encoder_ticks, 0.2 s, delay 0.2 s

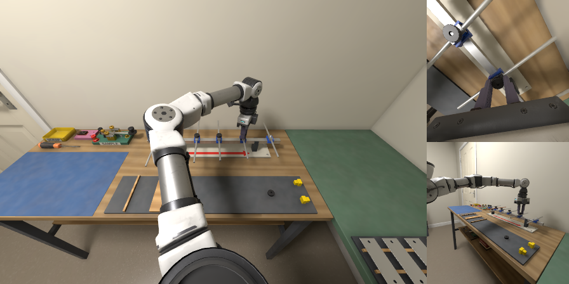R joints -26 105 95 79 74 88 -116, 817 -142 911, 0 -1 -100, 90 -43 0, 25. Torso joints 569. Base. Head 0 42. Camera 254 0 1368, 74 0 -67, 0 -100 0
1750,3239,3131,2946,2891,3044,726,25,569,0,0,2048,2049,2525

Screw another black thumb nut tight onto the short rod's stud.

1748,3221,3106,2949,2916,3063,1127,16,570,0,0,2048,2049,2525
